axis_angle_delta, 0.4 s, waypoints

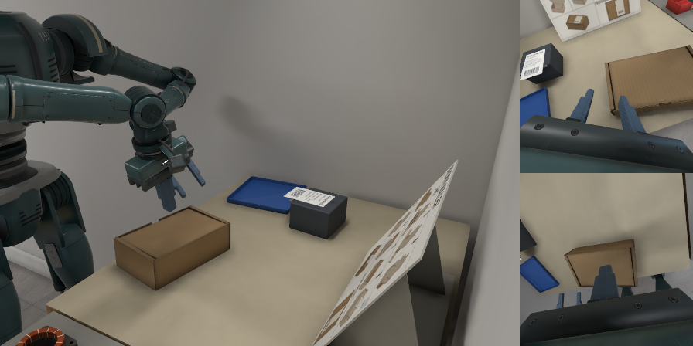R 509 -52 1029, 2 25 -97, -28 -93 -25, 0. L 439 146 974, 73 -18 -65, -50 -79 -34, 44. Base. Camera 967 -708 1408, -35 86 -37, 92 39 3

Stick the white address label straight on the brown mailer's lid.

right position: 0.1 0.0 0.0; rotation: -0.56 0.83 -0.02 0.2
left position: 6.6 7.3 0.8; rotation: 0.57 -0.56 -0.59 25.0
base: 0.0 0.0 0.0
